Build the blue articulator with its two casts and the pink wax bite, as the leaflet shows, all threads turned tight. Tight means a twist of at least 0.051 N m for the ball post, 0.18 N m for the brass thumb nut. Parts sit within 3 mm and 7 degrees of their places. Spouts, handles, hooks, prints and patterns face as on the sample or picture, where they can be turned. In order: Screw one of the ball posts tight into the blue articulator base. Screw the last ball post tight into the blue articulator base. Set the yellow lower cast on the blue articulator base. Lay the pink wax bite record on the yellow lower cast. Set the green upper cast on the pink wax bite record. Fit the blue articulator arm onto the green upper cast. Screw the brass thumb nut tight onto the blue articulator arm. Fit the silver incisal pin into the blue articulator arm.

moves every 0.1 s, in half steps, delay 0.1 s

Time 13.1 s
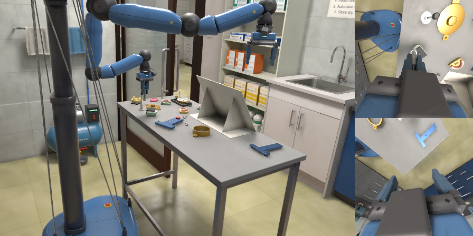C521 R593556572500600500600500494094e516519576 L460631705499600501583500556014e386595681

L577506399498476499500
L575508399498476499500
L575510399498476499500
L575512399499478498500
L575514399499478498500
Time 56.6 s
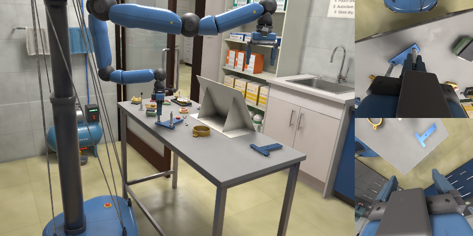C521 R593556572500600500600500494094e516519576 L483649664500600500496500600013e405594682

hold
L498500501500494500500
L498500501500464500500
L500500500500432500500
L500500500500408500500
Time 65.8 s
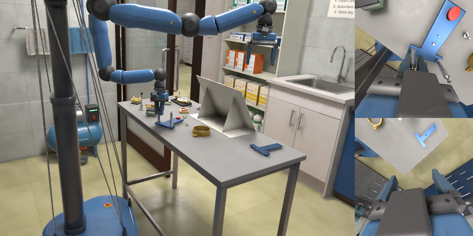C521 R593556572500600500600500494094e516519576 L483650664500600500594500465022e405594682

L500498500500388500500
L500500500500386500500
L500500500500388500500
L500500500500402500500
L500500500500420500478
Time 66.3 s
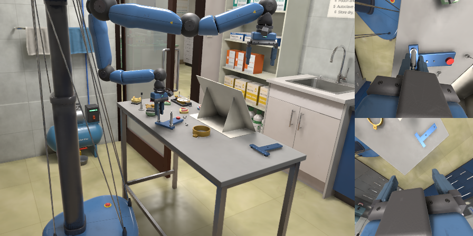C521 R593556572500600500600500494094e516519576 L483650664500600500574500567022e405594682

L498498501500454500500
L498498501500484500500
hold
L500500500
hold
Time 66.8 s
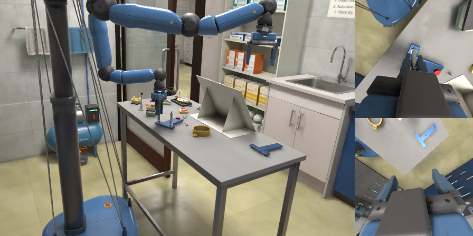C521 R593556572500600500600500494094e516519576 L483649664500600500543500590014e405594682

hold
hold
L500502500500534500500
L500502500500572500500
L500504500500594500500
L500504500500608500500
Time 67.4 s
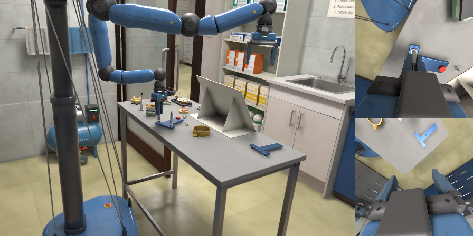C521 R593556572500600500600500494094e516519576 L483649664500600500559500581013e405594682

L501504502500614500500
L502504501500614500500
L502504501500614500500
L502504501500614500500
L502504501500614500500
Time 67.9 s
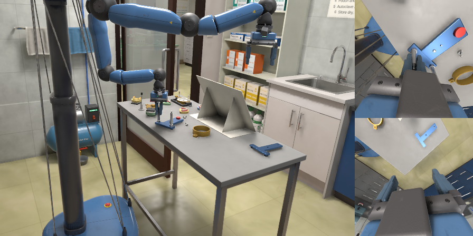C521 R593556572500600500600500494094e516519576 L482649664500600500598500480013e405594682

L504504501500616500500
L504504501500616500500
L504504501500614500500
L506504500500614500500
L506504500500614500500
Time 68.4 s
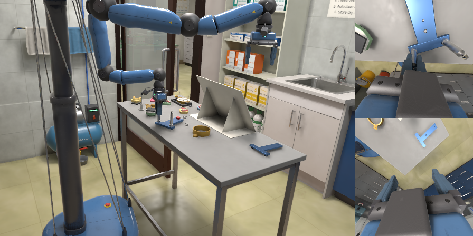C521 R593556572500600500600500494094e516519576 L482649665500600500527500404013e405594682

L506504498500614500500
L506504498500616500500
L506504498500616500500
L506504498500614500500
L505504496500614500500
